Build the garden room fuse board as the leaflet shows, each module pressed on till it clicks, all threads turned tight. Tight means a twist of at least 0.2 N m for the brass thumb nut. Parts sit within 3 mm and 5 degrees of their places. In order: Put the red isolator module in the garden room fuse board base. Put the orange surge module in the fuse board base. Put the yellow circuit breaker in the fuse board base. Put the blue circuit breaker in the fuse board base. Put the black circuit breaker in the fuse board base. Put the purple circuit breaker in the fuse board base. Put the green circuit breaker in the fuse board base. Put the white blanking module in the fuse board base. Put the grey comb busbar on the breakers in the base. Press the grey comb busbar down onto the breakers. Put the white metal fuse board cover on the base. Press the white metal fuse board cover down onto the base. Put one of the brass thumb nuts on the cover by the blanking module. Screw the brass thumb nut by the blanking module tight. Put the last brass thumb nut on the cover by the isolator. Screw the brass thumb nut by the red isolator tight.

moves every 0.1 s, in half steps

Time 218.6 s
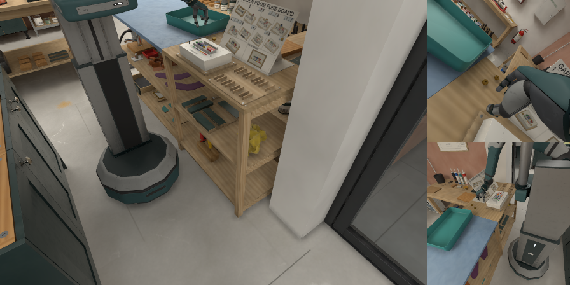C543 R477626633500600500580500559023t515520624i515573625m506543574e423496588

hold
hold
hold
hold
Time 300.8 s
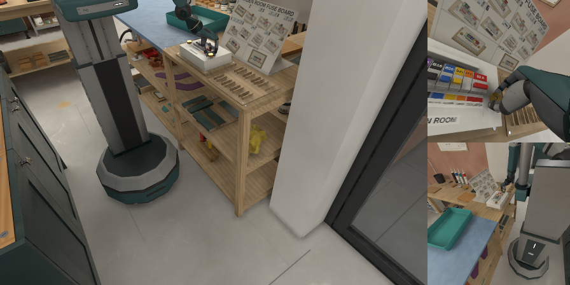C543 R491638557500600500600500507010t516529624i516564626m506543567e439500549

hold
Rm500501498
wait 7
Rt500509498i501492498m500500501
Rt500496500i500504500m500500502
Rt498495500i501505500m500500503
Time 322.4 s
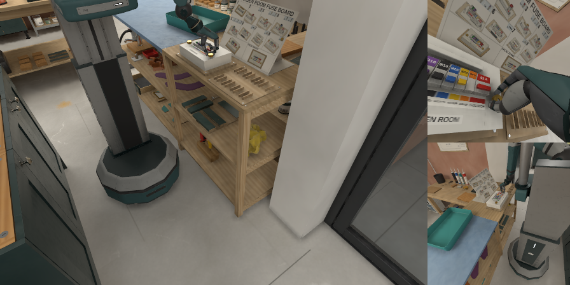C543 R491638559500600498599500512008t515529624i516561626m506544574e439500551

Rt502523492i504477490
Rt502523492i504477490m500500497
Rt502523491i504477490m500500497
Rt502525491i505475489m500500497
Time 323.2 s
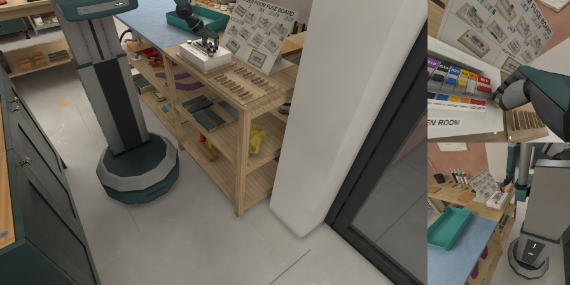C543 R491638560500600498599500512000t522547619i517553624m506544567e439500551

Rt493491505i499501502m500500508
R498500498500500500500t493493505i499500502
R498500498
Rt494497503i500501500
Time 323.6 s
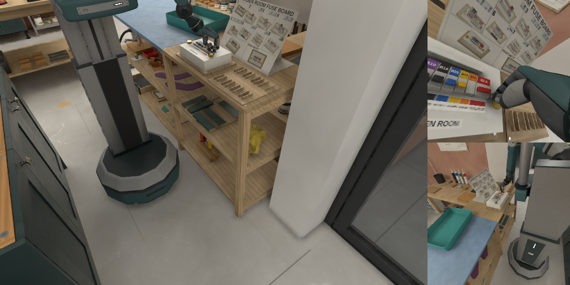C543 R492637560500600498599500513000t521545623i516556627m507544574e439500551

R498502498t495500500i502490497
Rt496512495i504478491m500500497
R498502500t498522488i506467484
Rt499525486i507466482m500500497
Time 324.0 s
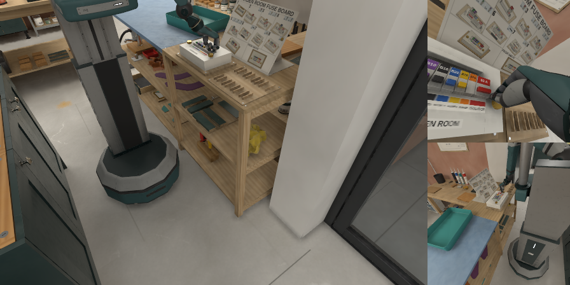C543 R492637560500600498599500513000t521546623i517553626m507544572e439500551

Rm500500497
Rm500500497
Rm500500497
Rm500500497
Rm500500497
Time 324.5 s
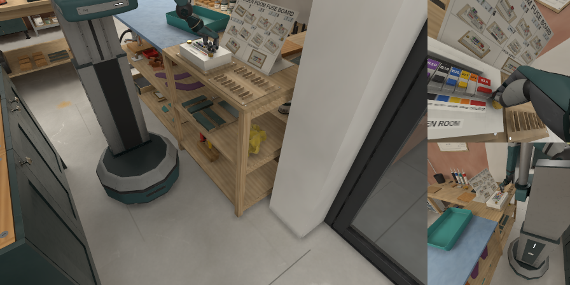C543 R492637560500600498599500513000t523547622i517551626m507544569e439500551

Rm500500497
Rm500500497
Rm500500497
R500500500t498522488i506470483
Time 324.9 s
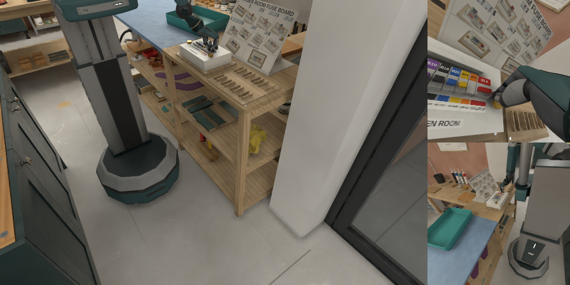C543 R492637560500600498599500513000t523547622i517551626m507544564e439500551

Rt495509494i503483491m500500502
Rt492486501i499509500m500500506
Rt491473503i498520501
Rt493474503i498523500m500500506
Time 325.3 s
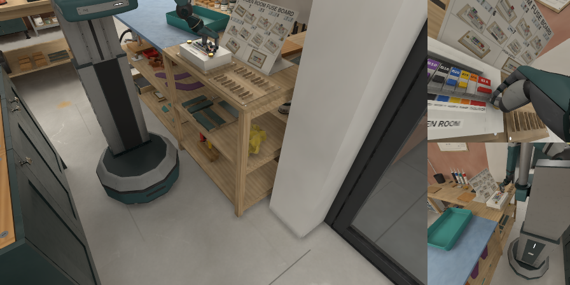C543 R492637561500600498599500513000t519538623i517558625m507544569e439500551

Rt495478502i498517500m500500502
Rt498491500m500500502
Rt499497500m500500503
hold
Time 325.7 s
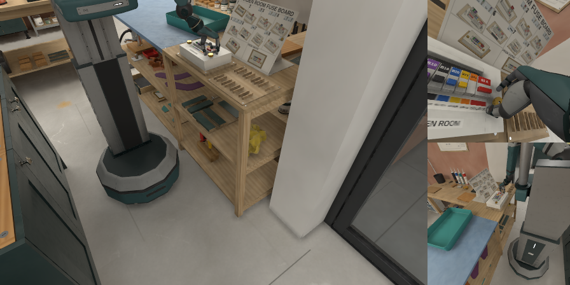C543 R492638561500600498599500513027t515518625i515575625m507544573e439500551

hold
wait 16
R500498498502502500500
R500498498502504500500
R500500498
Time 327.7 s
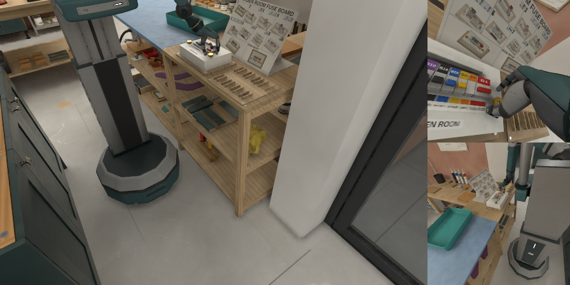C543 R492637560500600499599500511027t515518625i515575625m507544574e439500551

hold
hold
hold
Rt500507500i500495500
hold
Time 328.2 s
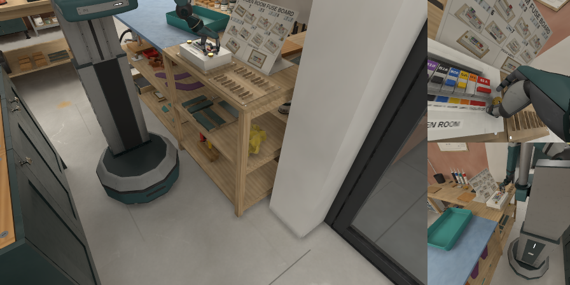C543 R492637560500600499599500511023t515521625i515573625m507544574e439500551

Rt500507500i500495500
Rt500506500i500495500
Rt500505500i500495500
Rt500505500i500495500
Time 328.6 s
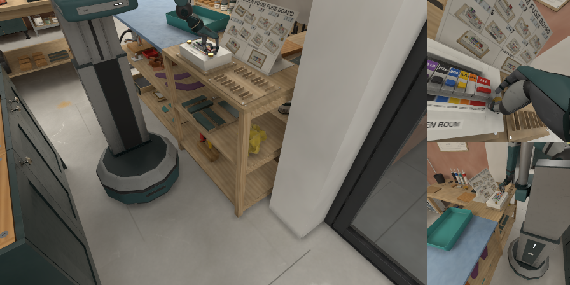C543 R492637560500600499599500511013t515527625i515567625m507544574e439500551

Rt500505500i500495500
Rt500500499i500495500
Ri500494500
Ri501494500
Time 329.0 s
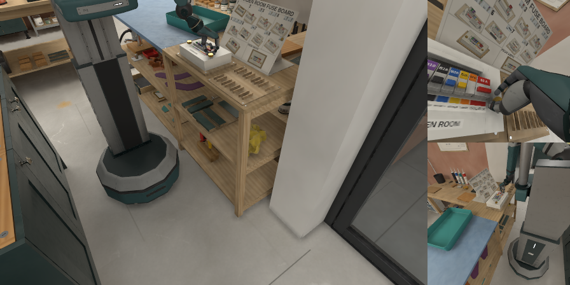C543 R492637560500600499599500511010t515528624i515562626m507544574e439500551

Ri501494500
Ri501494500
Ri500494500
Ri500494499
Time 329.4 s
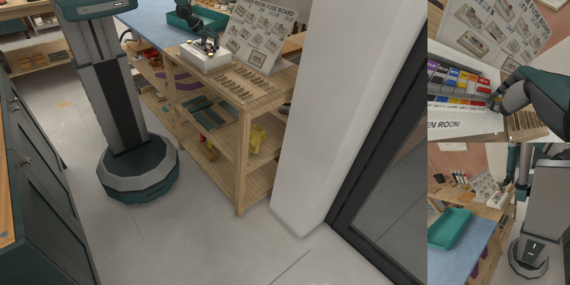C543 R492637560500600499599500511007t515528624i516555626m507544574e439500551

Rt501506499i501494497
Rt501514497i502487494m500500497
Rt501515496i502487494
Rt501516495i503486494m500500497
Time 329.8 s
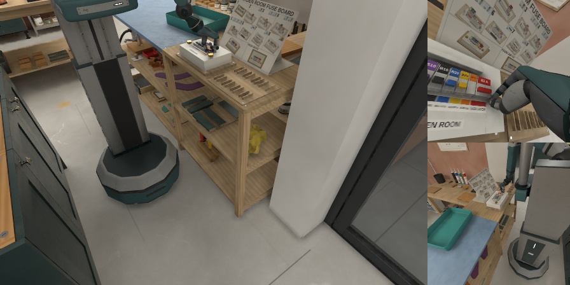C543 R491638561500600499599500511000t517536623i518545622m507544571e439500551

Rt501516495i503487494m500500497
Rt500516494i502487493m500500497
R500498500t501520492i503483491m500500497
Rt498501502i499507504m500500505
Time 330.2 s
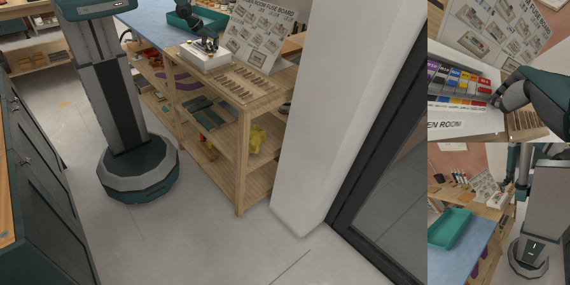C543 R491637561500600499599500511000t516536623i518544622m507544568e439500551

Rt498502502
R502500500500500500500t499503502
R502500500t498506500
Rt499508497i500495498
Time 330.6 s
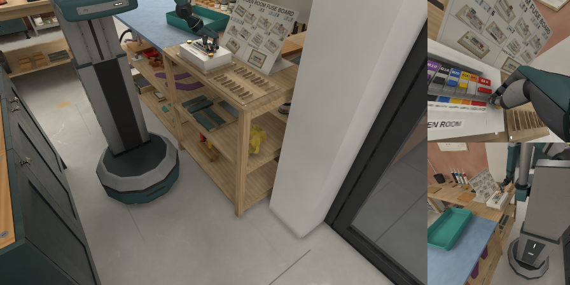C543 R491637561500600499599500511000t517538625i517550625m507544574e439500551

R500500500t500517493i502486494m500500498
Rt500516494i502487495m500500497
Rt500520493i502487494
Rt501522492i503486493m500500497
Rt500517494i502491496m500500497
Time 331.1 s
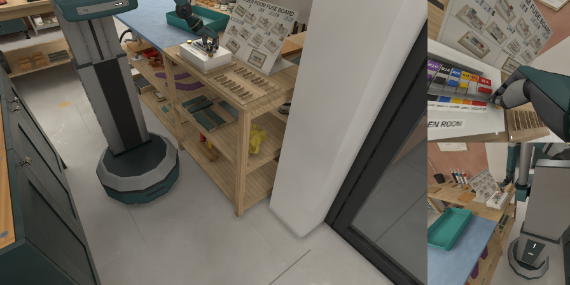C543 R491637561500600499599500511000t516539625i518545624m507544571e439500552

Rt499507498i499500500
R502500500t501517493i501489495
Rt500516494i498490495
R500500500t500513495i500491496
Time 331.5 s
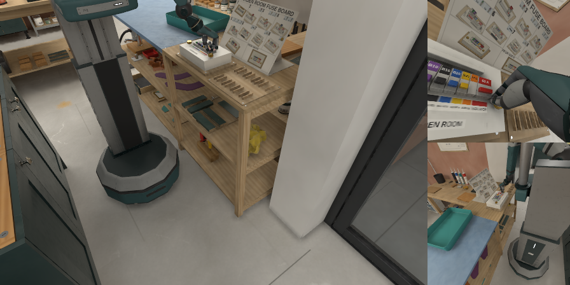C543 R491637561500600499599500511000t515539625i517548625m507544569e439500552

Rt502526489i504479490m500500499
Rt504534483i506471483m500500497
hold
Rt501510497i501495498
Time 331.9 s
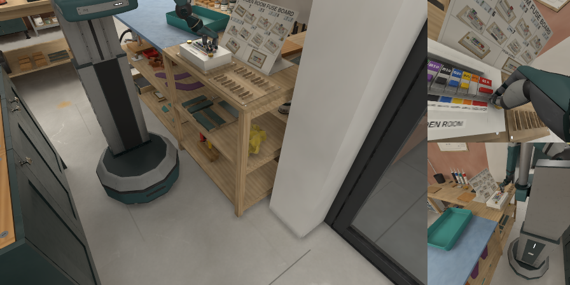C543 R491637561500600500599500511000t514539625i518547624m507544566e439500552

Rt501509498i500497499m500500501
Rt501506498i500500499m500500502
Rt500495499i498510501m500500505
Rt500482500i499521501m500500506
